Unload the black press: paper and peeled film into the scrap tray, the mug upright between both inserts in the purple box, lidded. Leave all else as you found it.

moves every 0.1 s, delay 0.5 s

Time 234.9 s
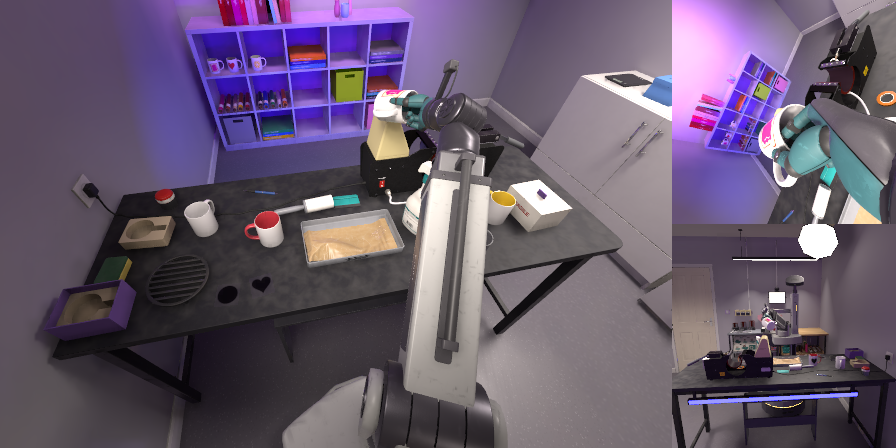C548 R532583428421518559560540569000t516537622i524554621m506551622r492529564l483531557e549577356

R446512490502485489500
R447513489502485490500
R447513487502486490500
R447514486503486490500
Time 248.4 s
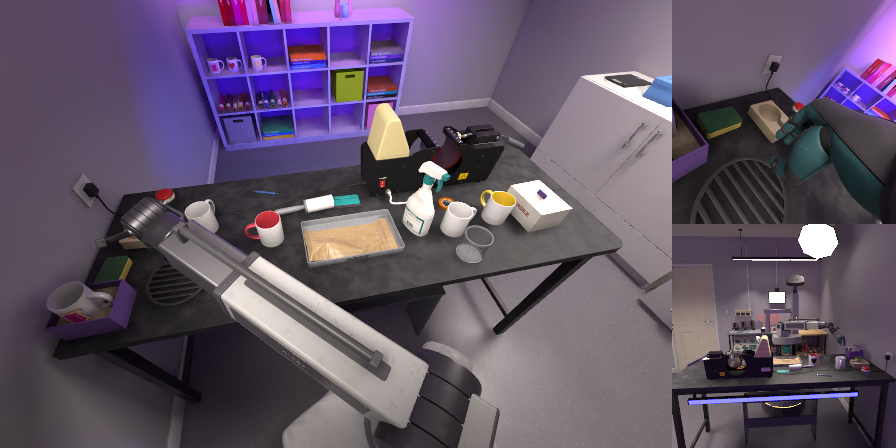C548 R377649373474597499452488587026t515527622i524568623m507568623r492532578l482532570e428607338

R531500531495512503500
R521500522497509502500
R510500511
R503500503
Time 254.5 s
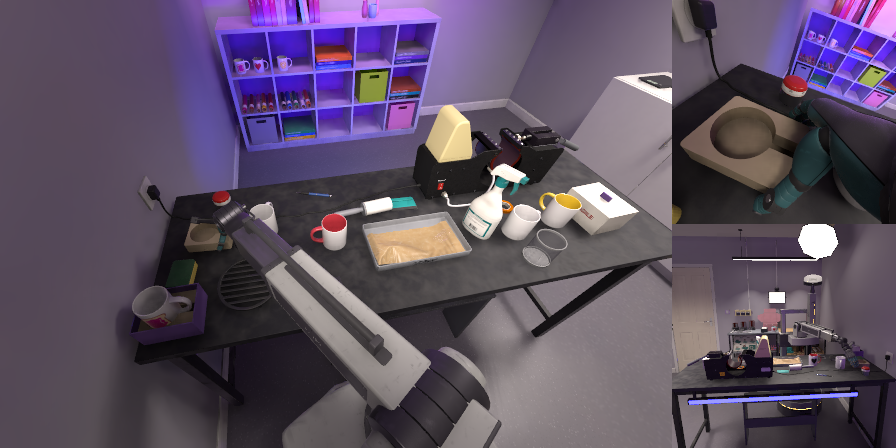C548 R407684403463593495488500599093t515479616i521615612m504617616r488617612l471612590e450636360

Rt500509505i500492506m500492506r500492505l500492506
Rt500510505i500490506m500490506r500490506l500491507
Rt500501501i500493503m500489504r500490504l500491506
Rt501497497m500500499l500495503
Rt501501499i499493502m500502498
Rt500505501
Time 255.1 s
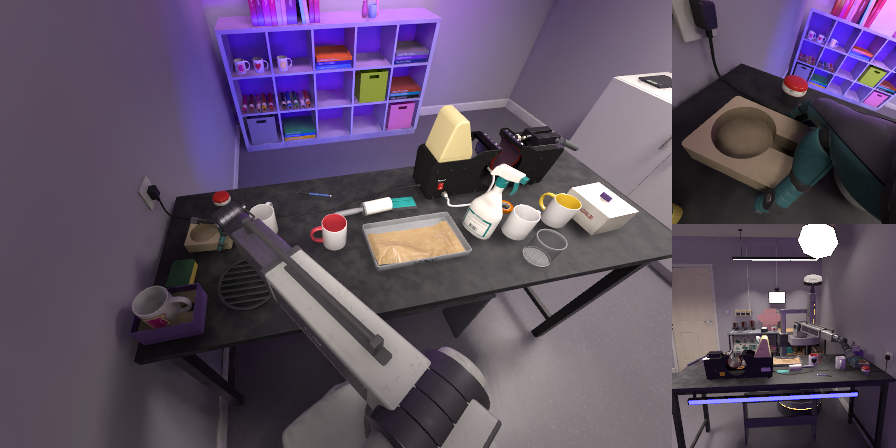C548 R407684403463593495488500599093t515482618i521612615m504614618r488614614l471609593e450636360

Rt500510503i499495502m500498501r500499500l500499500
Ri500495502r500498500
Rt499507501
Rt498505501i500492503r500497501
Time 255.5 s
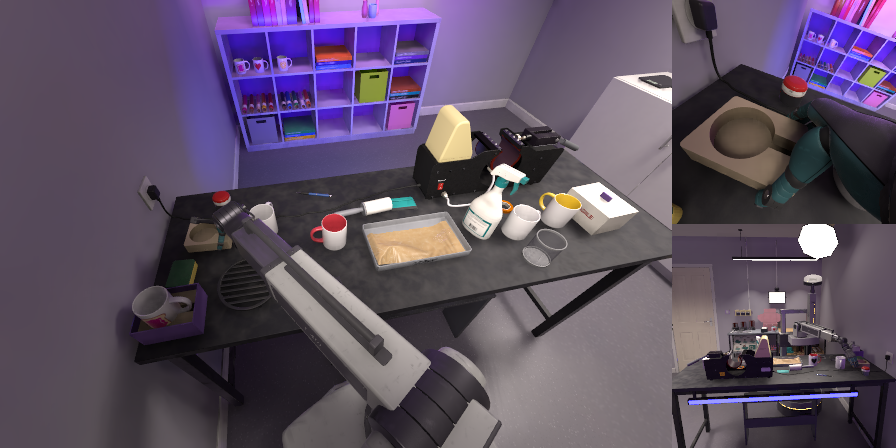C548 R407684403463593496488500599093t515483618i522607618m504606622r488603619l471600599e450636360

Rt498504500r500498501
R501499502
R501490502
R502479503501499499500
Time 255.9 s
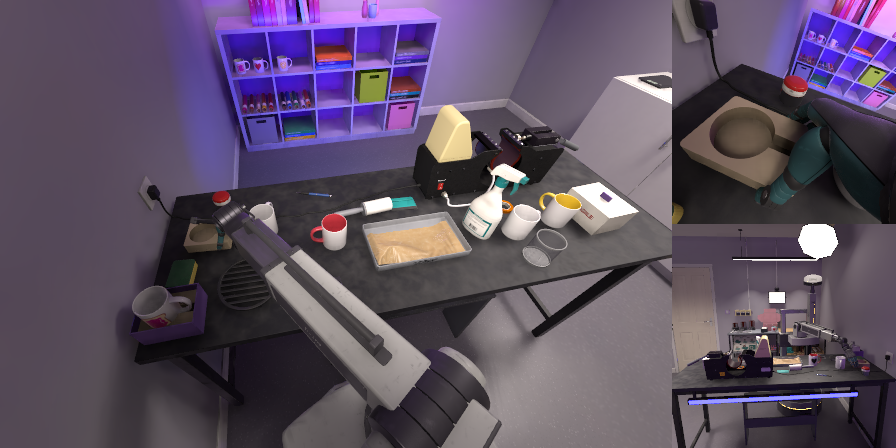C548 R407684403463593495488500599093t516487620i522607617m504605622r488602619l471599600e450636360

R505469507507497494500
R508462513513496488500
R511456518517496483500i499495502
R514452523519496480500
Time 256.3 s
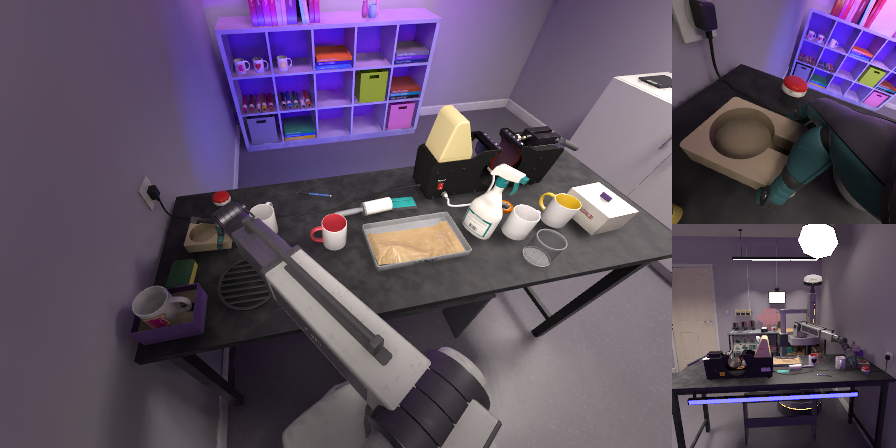C548 R407682403463593496488500599093t515486619i522606618m504605622r488602619l471599600e450634360

R519452527519496477500
R523457530518498474500
R525466532517500472500t499508502i499494502m500498501r501497501l501499501
R525476533515501470500
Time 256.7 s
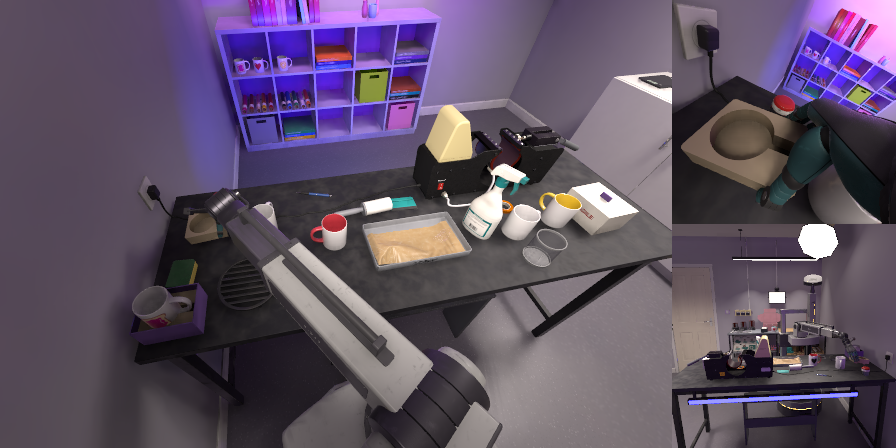C548 R410667408478597510481486597093t515486619i522606618m504605622r488602619l471599600e448622359

R522487535512501469500
R518498536509501468500
R512512536506501467500
R506523536503501466500
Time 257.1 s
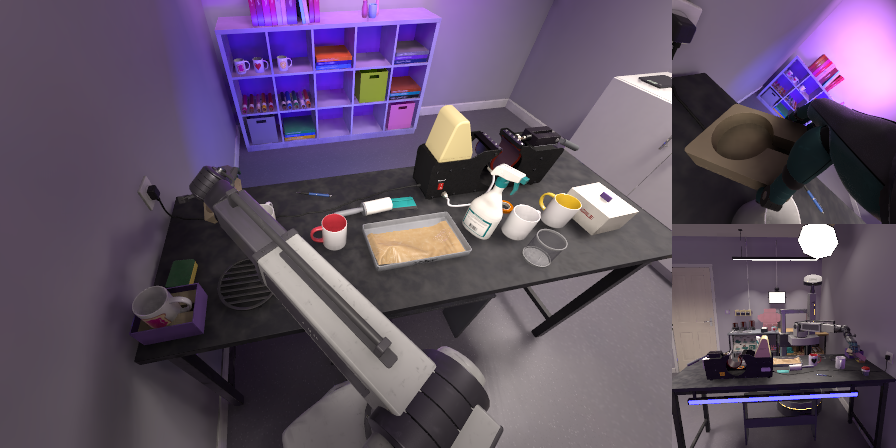C548 R420649421512593535470470591093t515487620i521605618m504605622r487602619l472599600e444611362

R501532535501500467500
R498535532499500469500
R498530525499500476500
R498523518499500483500
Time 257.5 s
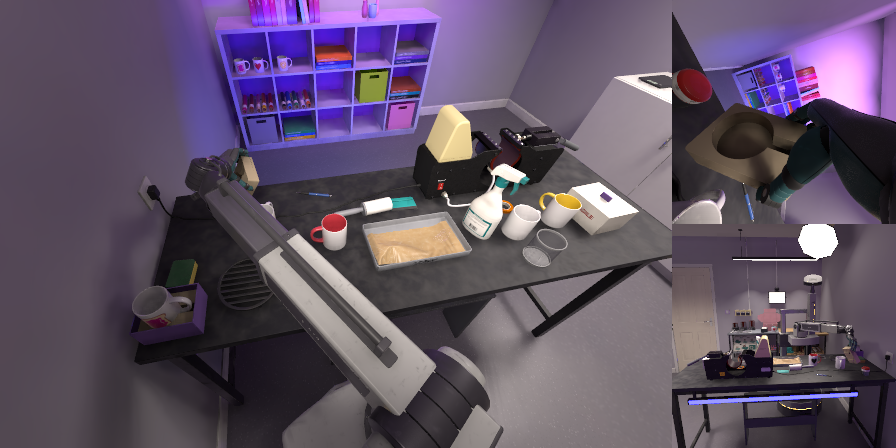C548 R429647436552572546457475587093t515488621i521606618m504604623r487603619l472598600e436615372

R500512509499500491500
Rt498505500m500498500r501496501
hold
hold
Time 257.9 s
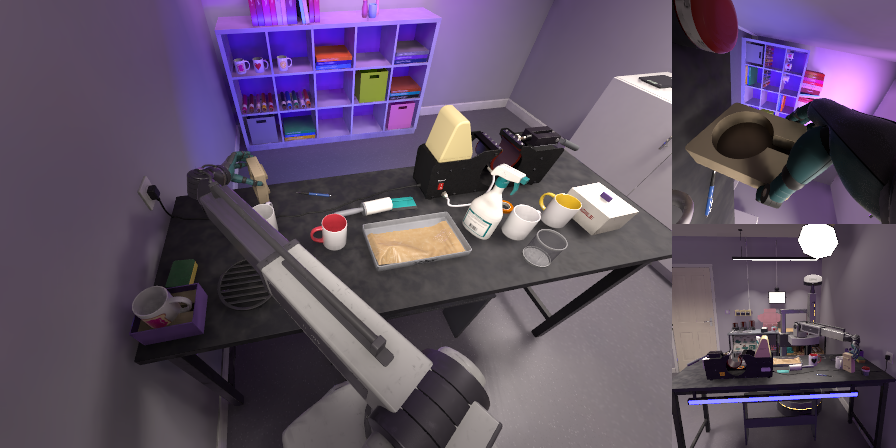C549 R430658449578544546451495587093t515488621i521606618m504604623r487603619l472598600e424632384

hold
R501502501499500503500
R502504501498500505500
R503505501498500505500
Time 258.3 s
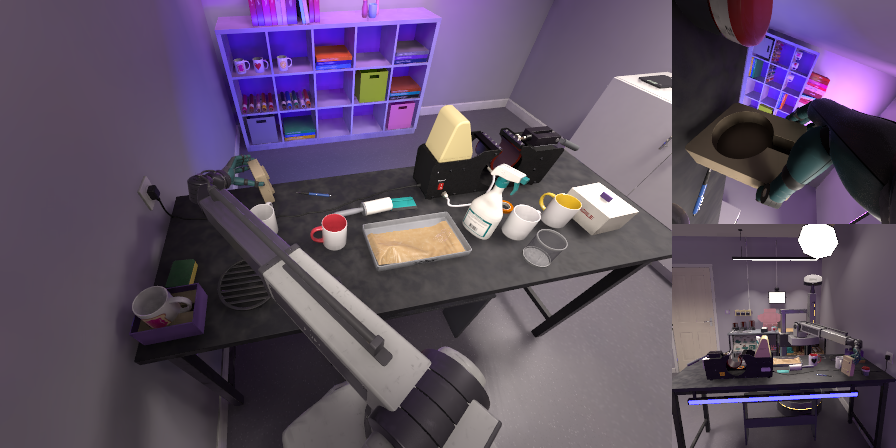C549 R430661451581538545451500587093t515488620i521606618m504604623r488602619l472598600e422636387

R503504501499500504500
R502505501499500503500
R501506501
R501506501
R501505501
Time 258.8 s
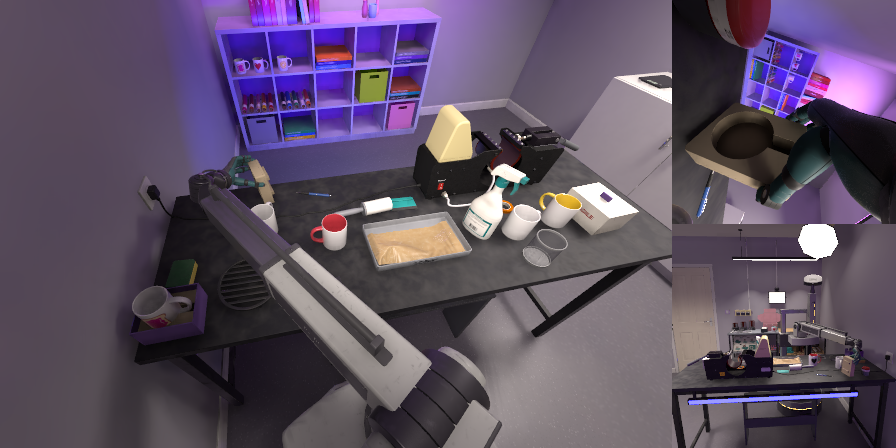C549 R430663451579542545451499587093t515488620i521606618m504603623r488602619l472598600e423635387

R501500501
hold
hold
hold
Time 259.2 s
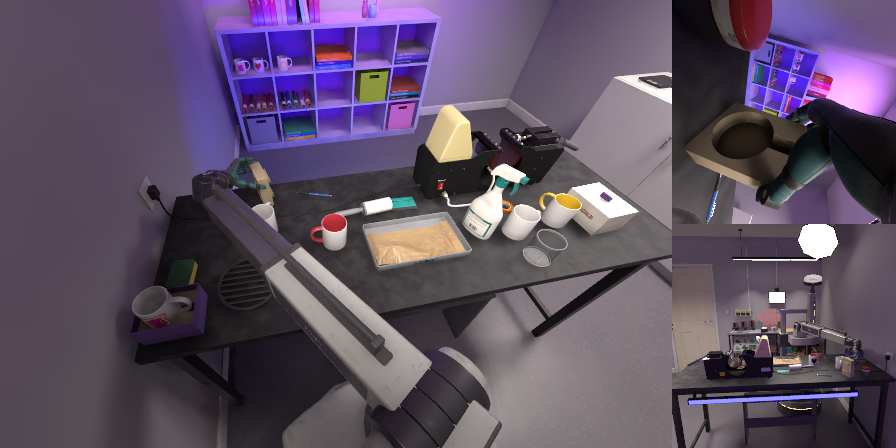C548 R431665451578545544451499587093t515488620i521605618m504603623r488602619l472598600e424637388

hold
hold
hold
hold
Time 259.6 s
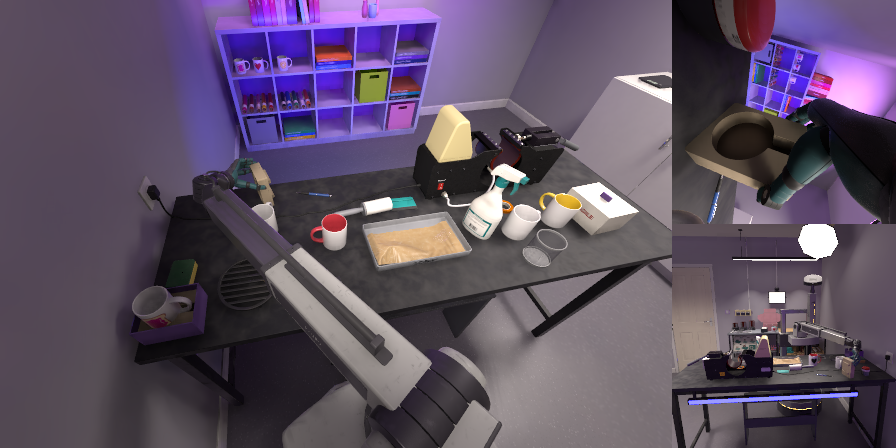C548 R431666452578545544451499587093t514488620i521605618m504604623r487602619l472598600e424637388

R501501500
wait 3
Rt500503501i500497501r501498501
Rt501500500i501500500m501500500r501500500
Rt500499500i500501500m500501500r500501500
Rt500499499m500501500l500501499
Rt500499499i499501499m500501500r500501500
Rt500499499i500501499m500502500r500500501l500502499
Rt505495497i500506496m500506497r500505498l500504498
Rt502491496i500511493m500511493r501509495l500509494
Rt499489496i500510493m500510493r501519488l500513490
Rt499493498m500509494r500512492
Rt500496499i500502497
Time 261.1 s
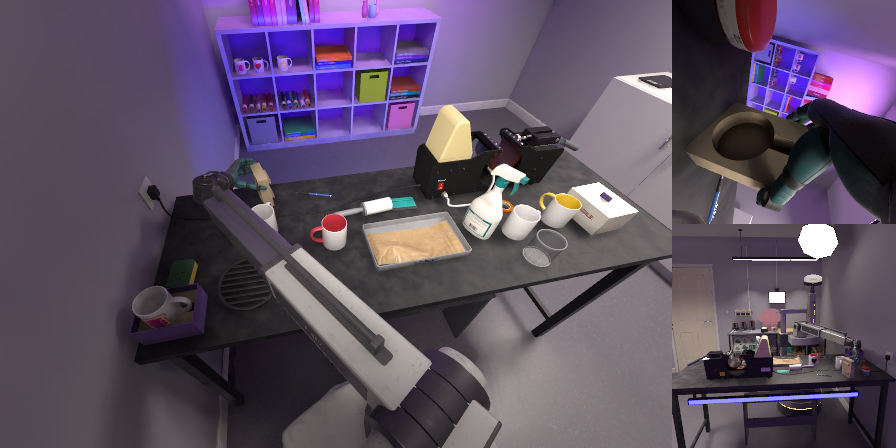C548 R431666451578545544451499587093t513485619i521608617m504605622r487605619l472598600e424637388

Rt501500500i500500499l499504497
Rr500499500
hold
hold
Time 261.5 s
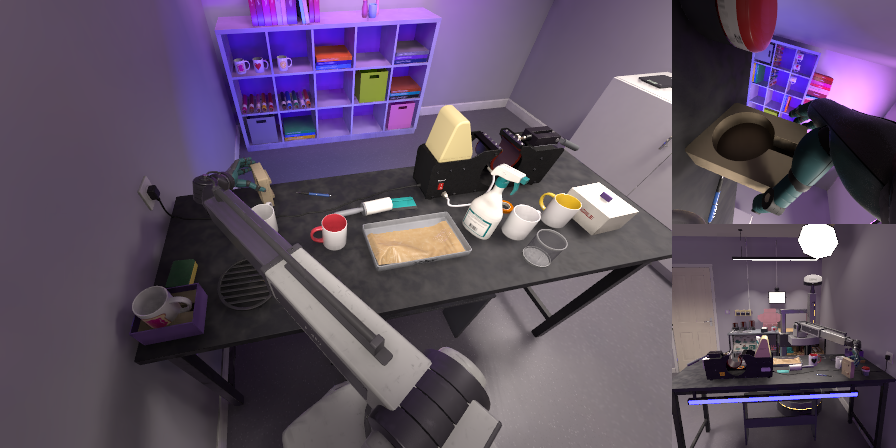C548 R431666451578545544451499587093t515475615i521618611m504616616r488619612l472610592e424637388

hold
hold
hold
R501497501497500506500
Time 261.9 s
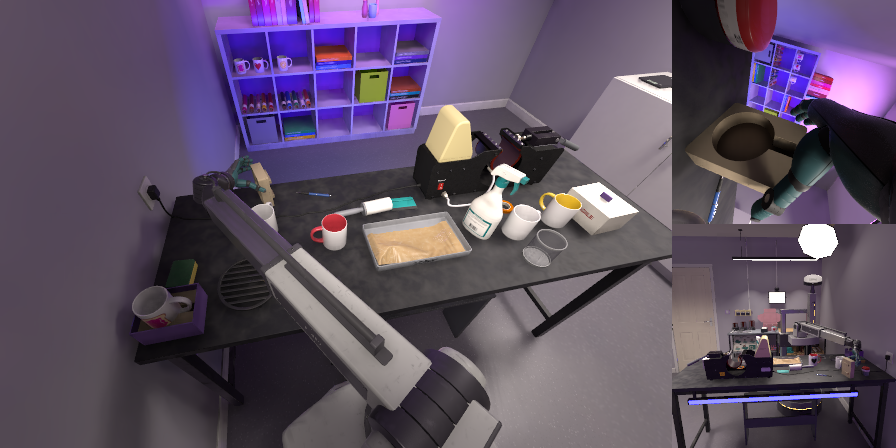C548 R431666451578545544451499587093t515474615i521619610m504620614r487621610l471615588e424637388

R501492501491501516500
R502488500486502524500
R503487500484502528500
R504487501484502529500
R506489503484501530500
